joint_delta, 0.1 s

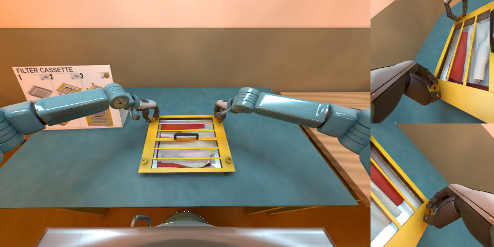R joints 80 42 -90 99 45 -59 59, 562 -169 59, 0 0 -100, 98 17 0, 16, tips 16 30 124, 24 61 125, 7 63 126. L joints 82 44 -91 93 67 -44 19, 559 166 58, 0 1 -100, -80 60 1, 17, tips 14 -29 124, 24 -61 125, 6 -62 125. Torso joints 329. Base. Head 0 50. Camera 138 0 520, 64 0 -77, 0 -100 0

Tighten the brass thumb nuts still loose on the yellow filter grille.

R481456522503431351694485t501519494i498492497m499488495 L496487518419728502136486t502483495i498510497m500510496 B500500500 E499500
